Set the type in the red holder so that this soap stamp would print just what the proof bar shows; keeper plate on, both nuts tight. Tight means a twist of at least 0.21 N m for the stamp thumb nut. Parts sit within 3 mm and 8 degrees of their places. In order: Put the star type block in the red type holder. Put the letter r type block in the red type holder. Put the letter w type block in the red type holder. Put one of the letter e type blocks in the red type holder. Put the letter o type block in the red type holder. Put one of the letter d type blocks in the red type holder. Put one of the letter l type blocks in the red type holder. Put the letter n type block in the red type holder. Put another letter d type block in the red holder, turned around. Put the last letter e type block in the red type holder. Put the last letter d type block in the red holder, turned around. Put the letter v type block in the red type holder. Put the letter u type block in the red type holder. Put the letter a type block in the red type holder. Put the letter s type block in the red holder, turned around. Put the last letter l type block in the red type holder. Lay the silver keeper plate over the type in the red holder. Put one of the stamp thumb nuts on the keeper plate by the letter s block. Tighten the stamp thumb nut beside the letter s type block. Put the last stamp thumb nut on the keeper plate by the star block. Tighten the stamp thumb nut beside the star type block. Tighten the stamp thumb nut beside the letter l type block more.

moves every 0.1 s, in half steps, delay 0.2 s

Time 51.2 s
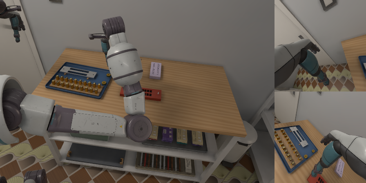C544 R467649472499600500475500597119t521487652i530630654m506630655e508673374 L335643512500600500525500403119t521514652i530370654m506370654e256651443

hold
Li499500500m500502500
Li497500500m500524498
Li494500500m500554482
Li493500499m502567454
Lm503548448
Lm502521463
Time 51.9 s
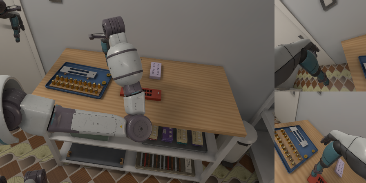C544 R467649472499600500475500597119t521487652i530630654m506630655e508673374 L335643512500600500525500403102t521514652i525371653m505411645e256651443

hold
Lm500502492
Lm500500494
B499499497
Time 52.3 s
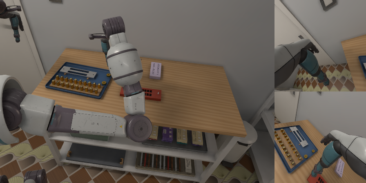C544 R467649472499600500475500597119t521487652i530630654m506630655e508673374 L335643512500600500525500403083t521514652i522374654m508445598e256651443

B498495491
B495489481
B492483470
B489479460
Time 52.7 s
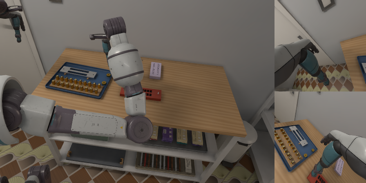C544 R470649470500600500476500597119t521487652i530630654m506630655e510673373 L339643512500600500524500403083t521514652i522374654m508445593e258651444

B487475452
B484471446
B482467440
B481465434
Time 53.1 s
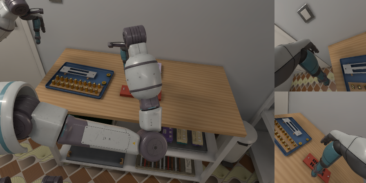C544 R497649453500600500488500599119t521487652i530630654m506630655e523673354 L372643510500600500512500401083t521514652i522374654m508445593e280652451

B480463430
B479462429
B479462429
B480463430
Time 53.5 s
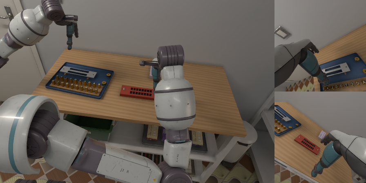C544 R535649419499600500507500600119t521487652i530630654m506630655e541673318 L423643498500600500493500400083t521514652i522374654m508445593e320651458

B481465432
B482467436
B483469442
B485472448
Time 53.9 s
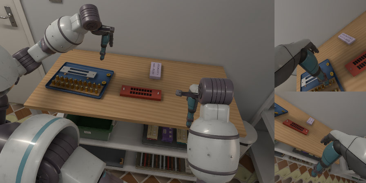C544 R567649376499600500526500597119t521487652i530630654m506630655e553673276 L472643476499600500474500403083t521514652i522374654m508445593e364651456

B488476456
B491481465
B493487475
B496492485
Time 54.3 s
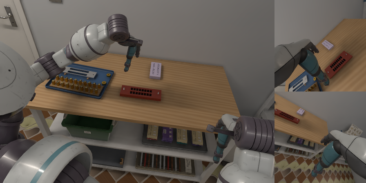C544 R584649342499600501540500592119t521487652i530630654m506630655e556673242 L505643454499600500460500408083t521514652i522374654m508445593e397651450

hold
hold
hold
hold
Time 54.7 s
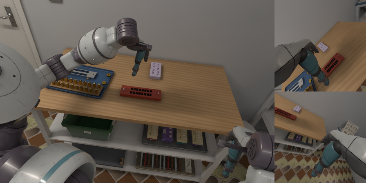C544 R588649333499600501543500590119t521487652i530630654m506630655e556673231 L513643448500600500457500410083t521514652i522374654m508445593e408651446

hold
L490500501t500499500i500501500e487498505
L477504506t500496501i500505500e469488513
L456506513500498500500t500493501i500507500e440476523
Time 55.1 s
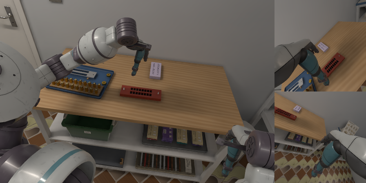C544 R588649333499600500543500590119t521487652i530630654m506630655e557673231 L512643448500600500457500410083t522514652i522375654m508445593e407651446

L440508517500496500500t500491501i499506499e418458531
L419508522500494500500t499490500i499506498e389444535
L404512528498494501500t500490500i500507499e367436532
L389512533497494499500t500489500i500508500e349422523
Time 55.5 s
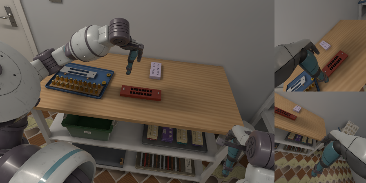C544 R588649333499600500543500590119t521487652i530630654m506630655e557673231 L503645451500600501459501409069t522505653i522385655m508445593e396647451

L380514534497492499500t500489500i500510500e333410512
L376514533497490499500t500489500i500511500e345430500
L376514533498490501500t500489500i500511500e359470490
L379518534498490501500t500489500i500511500
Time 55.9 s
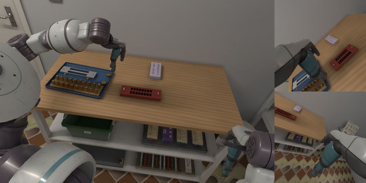C544 R588649333499600500543500590119t521487652i530630654m506630655e557673231 L480648458500600501463501407051t521492653i521396655m508445593e367632456

L379518536498490501500t500489500i501511500
L379518536498490501500t500490500i501511500e382516472
L379516534500490500500t500491500i501511500e384512465
L378516532500490500500t500491500i500505500e385508458
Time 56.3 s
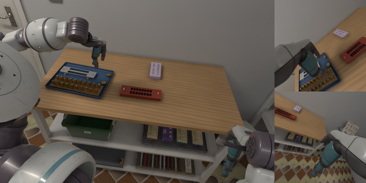C544 R588649333499600500543500590119t521487652i530630654m506630655e556673231 L455651465500600500470500405031t521478653i522410655m508445593e340630453

L379516534498490501500t500495500i500501500e385508451
L381516536498490501500t500495499i501508499m500500499e392506447
L384520532501490502500t500501500i500501500m500501500e400514444
L386528532501490502500t500498500i500501500e405518440
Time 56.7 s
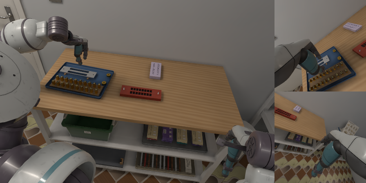C544 R588649333499600500543500590119t521487652i530630654m506630655e557673231 L431654472501600500477500403018t521469653i523416655m508445593e315632445

L388540531500490500500t500497500i500503500e406514433
L394558531500492500500t501486497i502514496m500500497e404510428
L404572528500492500500t500499500i500499500m500499500
L425584522t499501501
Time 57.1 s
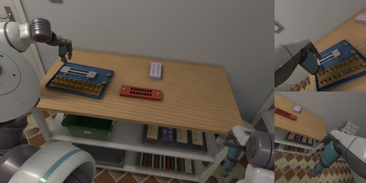C544 R588649333499600500543500590119t521487652i530630654m506630655e556673231 L407661479500600500484500401012t522466653i523421654m508446593e295635432

L448588516500496500500t499505502m500500502
L469584509
L484570503
L494550502
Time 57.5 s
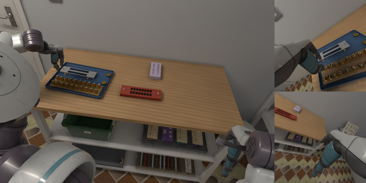C544 R588649333499600500543500590119t521487652i530630654m506630655e557673231 L393678483500600500487500401012t521465653i523419654m508445593e281638420

L498532501
L500514500
hold
L500500500
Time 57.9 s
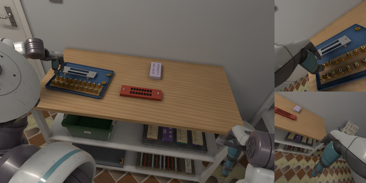C544 R588649333499600500543500590119t521487652i530630654m506630655e557673231 L392688483500600500487500401013t521466654i523419655m508446593e279640418

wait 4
L498500501
hold
hold
hold
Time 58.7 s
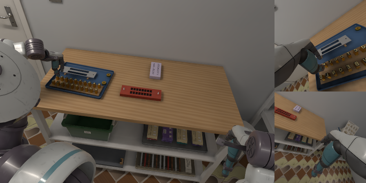C544 R588649333499600500543500590119t521487652i530630654m506630655e557673231 L392688483500600500487500401013t521466654i523419655m508446593e278640418

L502510499500498500500
L502522499
L502534499
L502536499
L502534499e500502500
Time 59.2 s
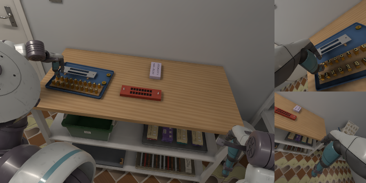C544 R588649333499600500543500590119t521487652i530630654m506630655e557673231 L392691483500600500488500401013t521466654i523419655m508446593e278641418

L500528500
L500514500
L500506500
hold
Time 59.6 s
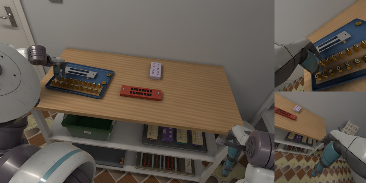C544 R588649333499600500543500590119t521487652i530630654m506630655e557673231 L392697483500600500488500401013t521466654i523419655m508446593e279642418

hold
Lt500495500i500502501
Lt500493500i500504501
Li500505500
Lt500494500i501507500
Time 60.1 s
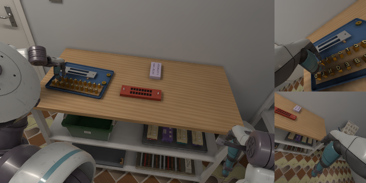C544 R588649333499600500543500590119t521487652i530630654m506630655e557673231 L392697483500600500488500401010t521463654i523420655m508446593e278642417

Lt500495500i501507500
Lt500497500i500501500
L500498500t501493497i501507497m500500499
L500494500t501487495i502514495m500501496
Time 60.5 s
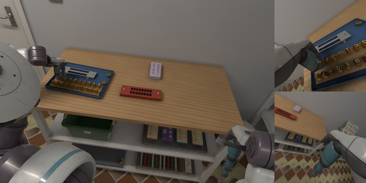C544 R588649333499600500543500590119t521487652i530630654m506630655e557673231 L392697483500600500488500401002t521458654i524425656m508446593e278642417

L500486500t502482493i503519493
L500478500m500500496
L500472500t502483495m500500496
L500466500m500500496
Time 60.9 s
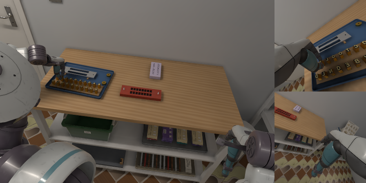C544 R588649333499600500543500590119t521487652i530630654m506630655e557673231 L392695483500600500488500401000t521456653i524426655m508447590e278641417

L502458499m500500496
L504450499
L520452495m500500496
L546458492498498501500
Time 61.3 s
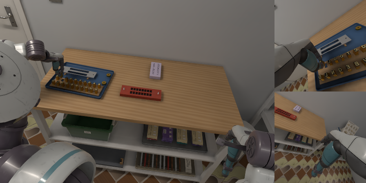C544 R588649333499600500543500590119t521487652i530630654m506630655e557673231 L392688483500600500488500401000t521456653i524426655m508446585e279640418

L577468490m500500496e564506560
L596482489501498502500e582512571
L606492488501498502500m500499498e589516572
L607500485e601520570
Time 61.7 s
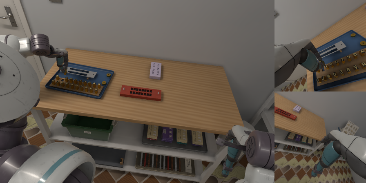C544 R588649333499600500543500590119t521487652i530630654m506630655e557673231 L403680481500600500489500401000t521456653i524426655m508446581e286640425

L605500486500496500500e601518564
L605500484e605514558
L605500486e605512552
L607498485500498500500e610512548
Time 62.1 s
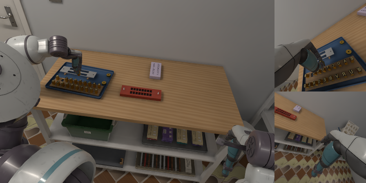C544 R588649333499600500543500590119t521487652i530630654m506630655e557673231 L424680478500600500491500400000t521456653i524426655m509445579e305644439

L607500485500496500500e613510543
L607500484e613508537
L605500486502498499500e608506530
L605500486502498499500e610504525
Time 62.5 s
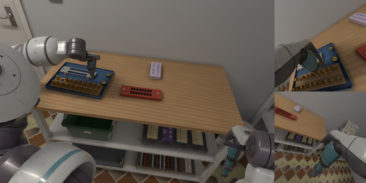C544 R588649333499600500543500590119t521487652i530630654m506630655e557673231 L446680475500600499493499400000t521456653i524426655m509445579e327646448

L605500486500498500500e613502520
L605498486500498500500e611500514
L605498486502498499500e609498508
L605500484502496499500e608498504
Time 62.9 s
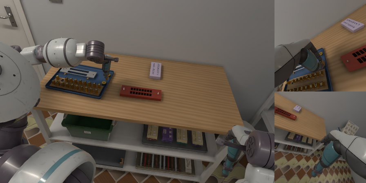C544 R588649333499600500543500590119t521487652i530630654m506630655e557673231 L468680472499600499495499400000t521456653i524426655m509445579e350647454

L603502485e604498499
L599504486e598498495
L587506488e584500492
L569510491e567502491
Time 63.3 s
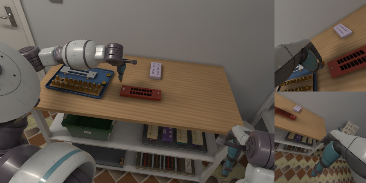C544 R588649333499600500543500590119t521487652i530630654m506630655e557673231 L489680469499600500497499400000t521456653i524426655m509445579e373647455

L549512493e546504492
L528514496e528504494
L514512497
hold
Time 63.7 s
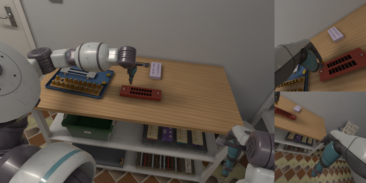C544 R588649333499600500543500590119t521487652i530630654m506630655e557673231 L502682467499600500497500400000t521456653i524426655m509445579e388647453

hold
hold
L500500500499498498500
L499504503501496497500t504483494m500499499
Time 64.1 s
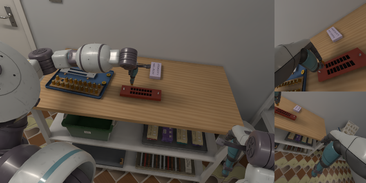C544 R588649333499600500543500590119t521487652i530630654m506630655e557673231 L503683467500600500496500400000t521456653i524426655m509445579e389647452

L497508503503494497500
L497510503504496499500
L498510501
L500510500
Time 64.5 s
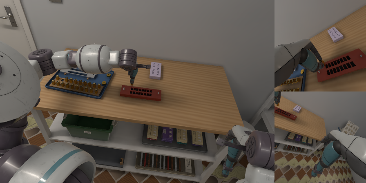C544 R588649333499600500543500590119t521487652i530630654m506630655e557673231 L503684468501600501499501400001t522456653i524426655m509444578e389648452

L500510500
L500510500
L500510500
L500510500
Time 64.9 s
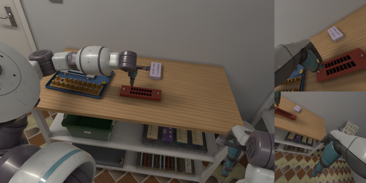C544 R588649333499600500543500590119t521487652i530630654m506630655e557673231 L503686468501600502499502400001t522456653i524426655m509444578e388650452

L500510500
L500512500
L500512500
L500512500
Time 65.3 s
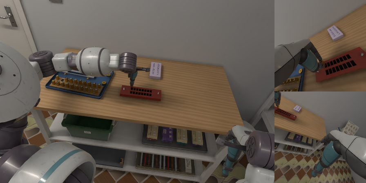C544 R588649333499600500543500590119t521487652i530630654m506630655e557673231 L503688468501600502499502400001t522456653i524426655m509444578e388651452

L500510500
L500510500
L501510502
L501510502
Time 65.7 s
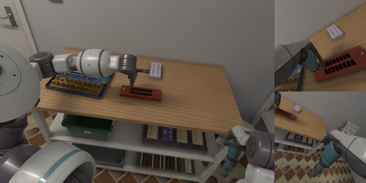C544 R588649333499600500543500590119t521487652i530630654m506630655e557673231 L503691468501600502499502400001t522456653i524426655m509444578e388652452

L500510500
L500510500
L500510500t502483495
L500510500e498498501
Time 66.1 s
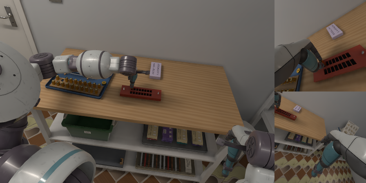C544 R588649333499600500543500590119t521487652i530630654m506630655e557673231 L503693468501600502499502400001t522456653i524426655m509444578e388653451

L498500501
hold
hold
hold
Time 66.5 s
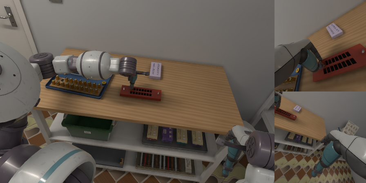C544 R588649333499600500543500590119t521487652i530630654m506630655e557673231 L503694468501600502499502400001t521457653i524426655m509444578e388653452

L501498502
hold
L501496502
L498492501
